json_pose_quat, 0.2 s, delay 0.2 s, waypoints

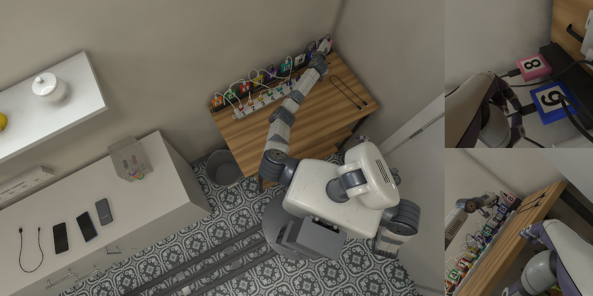R 416 -87 842, -3 100 2, 100 3 2, 96, tips 15 -12 123, 21 106 124, 4 106 125, -13 107 122, -28 104 102. L 841 296 945, 56 70 -44, -79 61 -2, 0, tips 13 -37 105, 19 -55 109, 7 -44 66, -10 -41 59, -22 -40 53. Base. Camera -201 157 2256, 23 25 -94, 42 -90 -13
{"right": {"position": [0.416, -0.087, 0.842], "rotation": [0.510, -0.482, -0.507, -0.501], "gripper": 0.096, "thumb": [0.015, -0.012, 0.123], "index": [0.021, 0.106, 0.124], "middle": [0.004, 0.106, 0.125], "ring": [-0.013, 0.107, 0.122], "little": [-0.028, 0.104, 0.102]}, "left": {"position": [0.841, 0.296, 0.945], "rotation": [0.476, -0.377, 0.762, 0.226], "gripper": 0.000, "thumb": [0.013, -0.037, 0.105], "index": [0.019, -0.055, 0.109], "middle": [0.007, -0.044, 0.066], "ring": [-0.010, -0.041, 0.059], "little": [-0.022, -0.040, 0.053]}, "base": [0.000, 0.000, 0.000]}

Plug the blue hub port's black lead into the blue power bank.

{"right": {"position": [0.416, -0.085, 0.842], "rotation": [0.509, -0.479, -0.512, -0.499]}, "left": {"position": [0.841, 0.298, 0.940], "rotation": [0.469, -0.377, 0.764, 0.232], "thumb": [0.018, -0.039, 0.104], "index": [0.019, -0.054, 0.104], "middle": [0.006, -0.044, 0.069], "ring": [-0.010, -0.041, 0.062], "little": [-0.021, -0.040, 0.055]}}
